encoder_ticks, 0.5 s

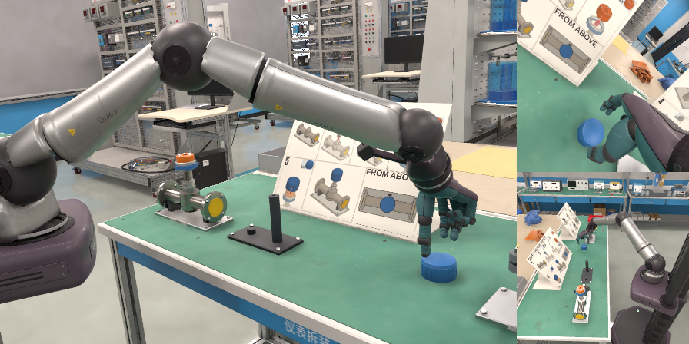R joints 30 63 3 50 35 49 -72, 716 -238 866, -1 0 -100, 91 42 0, 72, tips 15 3 124, 24 91 126, 6 90 125, -10 41 65, -21 39 59. Torso joints 632. Base. Camera 190 -858 1214, 31 92 -26, 94 -34 -8
2385,2759,2087,2619,2447,2610,1226,72,15,3,124,24,91,126,6,90,125,-10,41,65,-21,39,59,632,0,0,2048

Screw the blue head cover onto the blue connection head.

2388,2771,2092,2613,2447,2609,1216,72,15,3,124,24,91,126,6,91,125,-10,41,66,-21,40,59,632,0,0,2048
